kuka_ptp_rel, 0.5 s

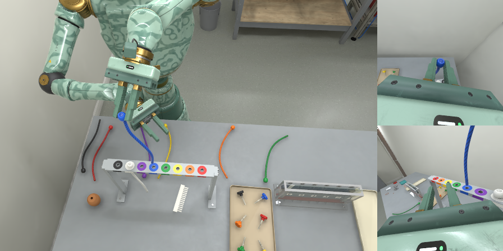R joints 56 30 -72 110 3 -48 -98, 549 10 374, 82 56 -13, 56 -83 0, 30. L joints 138 3 -123 74 109 -41 -118, 622 -59 620, 76 -36 -54, -44 -90 -1, 18. Torso joints 442. Base. Camera 960 49 1109, -51 7 -86, 14 99 0

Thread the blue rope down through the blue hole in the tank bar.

L: PTP_REL {A1 -1.00, A2 -0.04, A3 -0.70, A4 0.02, A5 -1.55, A6 1.21, A7 0.47}
L: GRIP(0.0)
